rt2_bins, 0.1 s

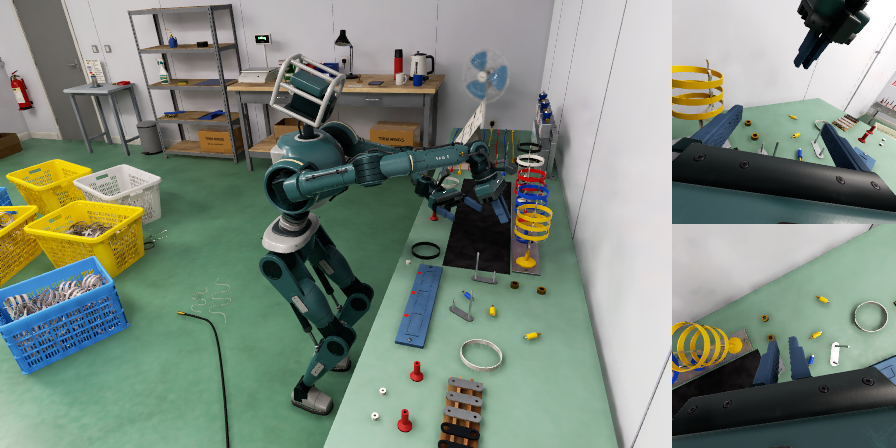R 696 -166 277, 48 -11 -87, -24 -97 0, 15. L 579 -31 212, 76 -65 -9, -65 -76 1, 110. Base. Camera 651 -1380 887, -32 82 -47, 94 34 -6

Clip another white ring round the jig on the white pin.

0 127 124 126 128 128 127 219 128 128 128 128 128 128 0 128 128 128
